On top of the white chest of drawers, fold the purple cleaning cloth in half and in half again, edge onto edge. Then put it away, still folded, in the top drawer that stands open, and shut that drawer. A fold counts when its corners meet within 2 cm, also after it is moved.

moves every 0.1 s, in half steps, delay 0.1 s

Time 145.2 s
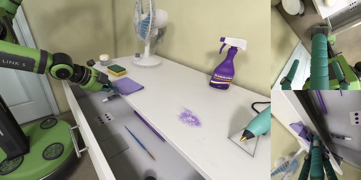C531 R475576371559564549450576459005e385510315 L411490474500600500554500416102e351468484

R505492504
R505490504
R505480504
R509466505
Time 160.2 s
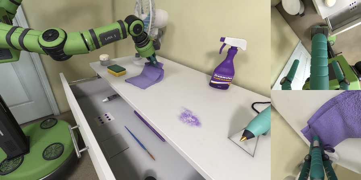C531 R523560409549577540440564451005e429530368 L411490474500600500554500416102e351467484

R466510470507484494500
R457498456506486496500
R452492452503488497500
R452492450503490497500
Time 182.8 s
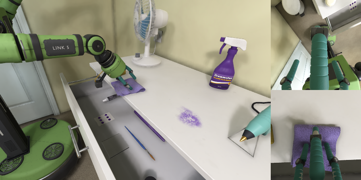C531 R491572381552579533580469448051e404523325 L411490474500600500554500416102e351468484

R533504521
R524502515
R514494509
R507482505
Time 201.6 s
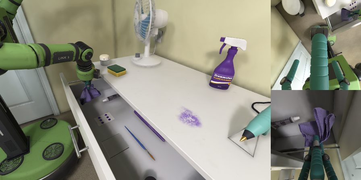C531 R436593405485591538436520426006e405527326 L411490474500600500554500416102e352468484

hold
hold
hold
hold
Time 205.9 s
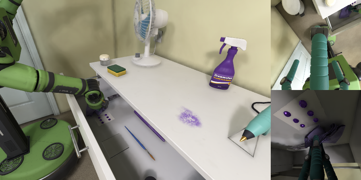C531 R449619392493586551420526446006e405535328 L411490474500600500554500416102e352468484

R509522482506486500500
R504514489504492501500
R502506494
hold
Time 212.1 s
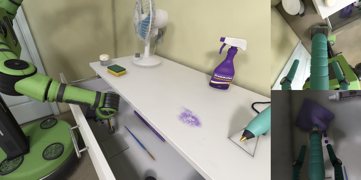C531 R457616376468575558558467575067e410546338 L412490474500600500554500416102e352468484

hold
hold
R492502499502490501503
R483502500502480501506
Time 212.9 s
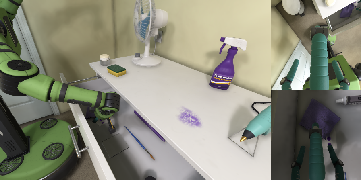C531 R453616376461575554548466581073e411547339 L411490474500600500554500416102e352468484

hold
hold
R500508517496508492512
R502514535492516486524
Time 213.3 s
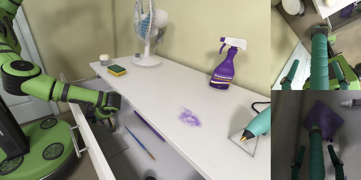C531 R452617376458574552544467583073e412547340 L411490474500600500554500416102e352468484

R503518550489522483500
R503518550491524484514
R501518543494520487500
R498520533496514492500
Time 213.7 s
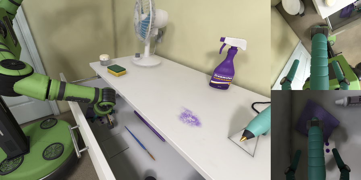C531 R452619383470580552550467580100e409545335 L411490474500600500554500416102e352468484

R495522526
R492524522499502497500
R487520523
R485512524
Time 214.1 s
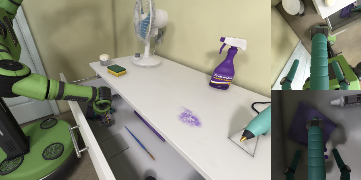C531 R452623388476582552554466577100e408545334 L411490474500600500554500416102e352468484

R485504522
R488500521
R491494518
R494488515
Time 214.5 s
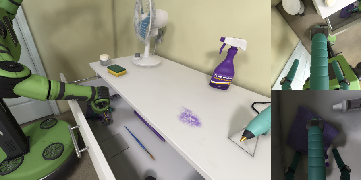C531 R449624392476582552553466578100e407546334 L411490474500600500554500416102e352468484

R496480511
R498474512
R496472511
R496474511
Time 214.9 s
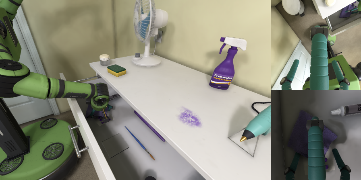C531 R448622394476582552553466578100e407544333 L411490474500600500554500416102e352468484

R497482507
hold
hold
hold
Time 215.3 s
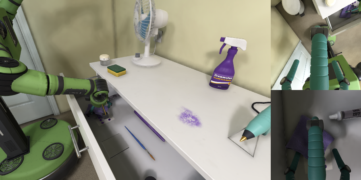C531 R448618396477582552553466578100e407543332 L411490474500600500554500416102e352468484

R497504503504490495500
R492510505506482489500
R488516508508476484500
R486516508509476482500
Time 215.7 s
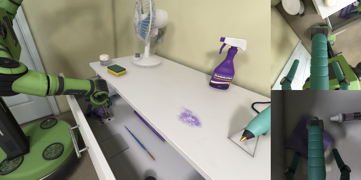C531 R447619396476582552547463580100e407543333 L411490474500600500554500416102e352468484

R485516507508480484500
R483514504505484487500
R482512502503490491500
R483508500
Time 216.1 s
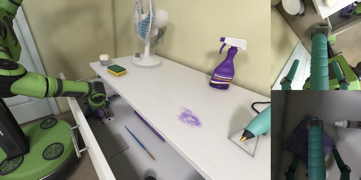C531 R445622398478582553533455583100e406544332 L411490474500600500554500416102e352468484

R481506493
R484502492
R488500491
hold
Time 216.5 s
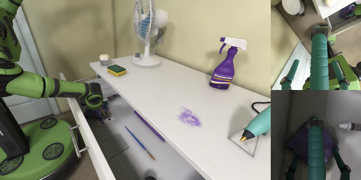C531 R442623397478582553532454583100e405542330 L411490474500600500554500416102e352468484

hold
hold
R503500491
R507498481
R512492473
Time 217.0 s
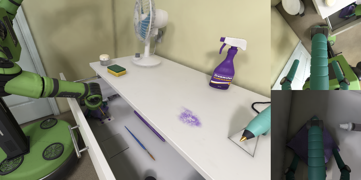C531 R441623396478582553532454583100e405542330 L411490474500600500554500416102e352468484

R515488471
R518480470499500502500
R520476465500502504490
R529472455500504513500e509492505
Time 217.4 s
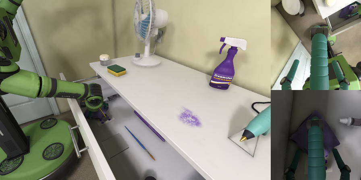C531 R443621392478582553532454583100e404540329 L411490474500600500554500416102e352468484

R537474441500508523484
R542476434499510532500
R539478436500512534500
R527484457500508523500
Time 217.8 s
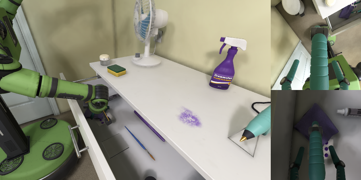C531 R449616382471579554540459582080e406540331 L411490474500600500554500416102e352468484

R512492479
hold
hold
R500500500500500500500
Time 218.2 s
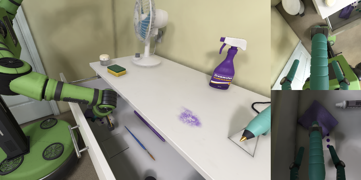C531 R453614377465576555547463580080e409544335 L411490474500600500554500416102e352468484

hold
hold
R483504534490508498483
R466508568481518495468
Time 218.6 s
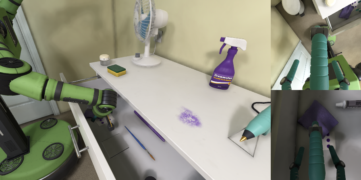C531 R453614377465575555547463580080e409544335 L411490474500600500554500416102e352468484

R449514596475524493500
R448514598476524491489
R460524579483518494500
R473534554491510497500
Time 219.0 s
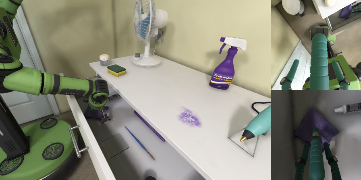C531 R446616390474583549555471579046e406539330 L411490474500600500554500416102e352468484

R487536529
R493534514
R498526506
R499522502
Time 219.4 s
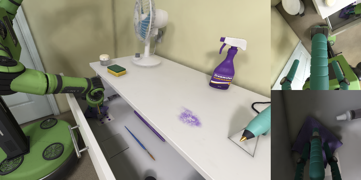C531 R442622397477586546558474577046e407542332 L412490474500600500554500416102e352468484

R498514506500502500500
R493508514500504500500
R490502520
R487504523499504502500
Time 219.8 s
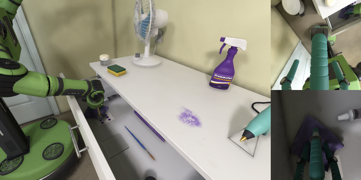C531 R442624398478586547559474577046e407544332 L411490474500600500554500416102e352468484

R487502523499504502500
R486502525499506502500
R486504525
R488504526500504500500
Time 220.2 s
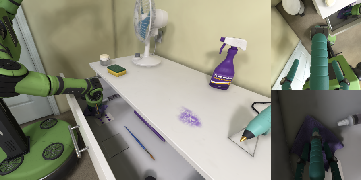C531 R440624402479586547561474575046e407544333 L411490474500600500554500416102e352468484

R488504526500504500500
R487502523500504500500
R489494517
R495486509500502500503
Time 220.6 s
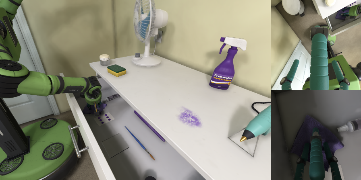C531 R438624406480586547563474574046e407545333 L411490474500600500554500416102e352468484

R500474500502500501503
R507464492500498500508
R511456481500494500500
R520454465498490499521
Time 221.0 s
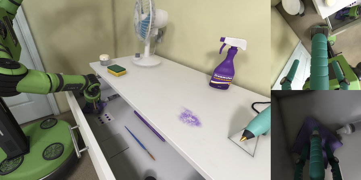C531 R438621407480586547563474573057e407543332 L411490474500600500554500416102e352468484

R533462435496486499500
R544474412494484498500
R537486424
hold
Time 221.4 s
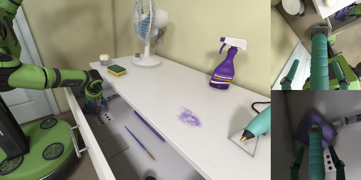C531 R443614398478587544557475578078e406538330 L411490474500600500554500416102e352468484

R504498489
hold
hold
R503506491507496505506
